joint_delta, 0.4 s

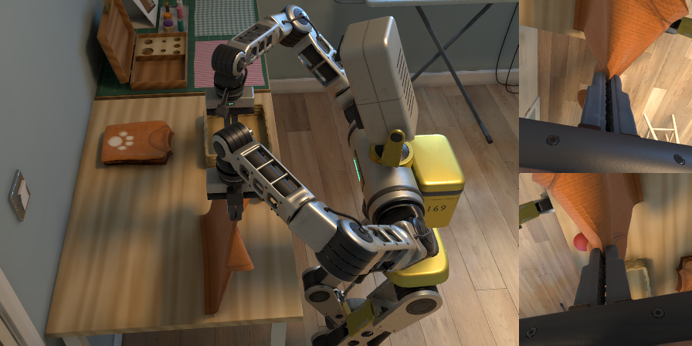R joints 135 27 -105 87 -51 99 -32, 410 -111 353, 0 1 -100, 100 0 0, 4. L joints 138 33 -109 90 -51 99 -37, 410 150 352, 0 0 -100, -100 1 0, 3. Torso joints 377. Base. Camera 416 918 1271, -5 -69 -72, -100 7 0

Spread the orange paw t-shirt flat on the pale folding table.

R556479513463550555520496 L548489512452538564474497 B500500500
